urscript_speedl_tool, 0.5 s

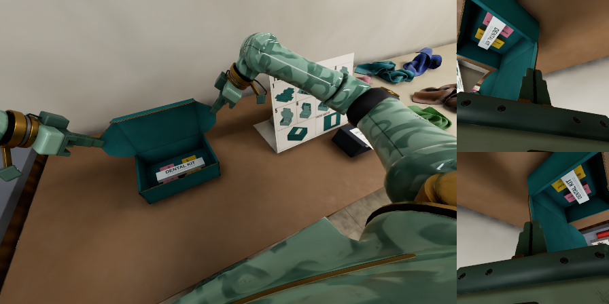R -45 323 432, -56 82 8, -11 2 -99, 2. L -355 321 285, 31 81 50, -84 -1 54, 2. Base. Head -25 52. Camera 526, 0 79 62, 100 0 0

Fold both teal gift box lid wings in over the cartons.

speedl(in_tool([-0.037, 0.088, 0.022, 0.97, -0.01, 1.40]), a=5) # right
rq_move(255) # right
speedl(in_tool([-0.029, -0.092, 0.027, -0.97, 0.01, -1.40]), a=5) # left
rq_move(255) # left
set_base([0.000, 0.000, 0.000])
set_head([0.00, 0.00])
